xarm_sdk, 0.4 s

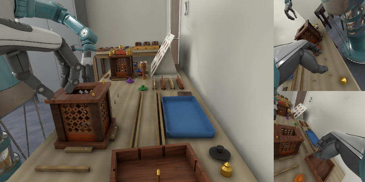R 422 -208 1058, 3 36 -93, 74 62 26, 16, tips 15 31 125, 24 63 125, 6 63 126. L 288 298 921, 0 -1 -100, -21 98 -1, 52, tips 15 -13 124, 24 -80 126, 7 -80 125. Base. Camera 590 -494 1153, -9 94 -34, 100 8 -5
right.set_servo_cartesian([421.5, -207.5, 1058.3, 164.5, -14.3, 133.7])
right.set_gripper_position(143)
right.move_thumb(15.3, 31.3, 124.6)
right.move_index(24.4, 62.5, 125.4)
right.move_middle(6.4, 62.5, 125.8)
left.set_servo_cartesian([287.7, 298.1, 920.9, -179.1, -0.1, -168.0])
left.set_gripper_position(462)
left.move_thumb(15.2, -13.1, 124.5)
left.move_index(24.0, -80.4, 125.6)
left.move_middle(6.7, -80.2, 125.3)
base.move(0.0, 0.0, 0.0)

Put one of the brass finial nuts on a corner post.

right.set_gripper_position(146)
right.move_thumb(15.3, 31.4, 124.6)
right.move_index(24.4, 62.6, 125.3)
right.move_middle(6.4, 62.6, 125.8)
left.set_servo_cartesian([266.4, 360.3, 890.5, -180.0, -0.2, -165.3])
left.set_gripper_position(467)
left.move_thumb(15.4, -12.8, 124.5)
left.move_index(24.0, -80.9, 125.6)
left.move_middle(6.6, -80.3, 125.2)
base.move(-0.1, 0.2, 0.0)
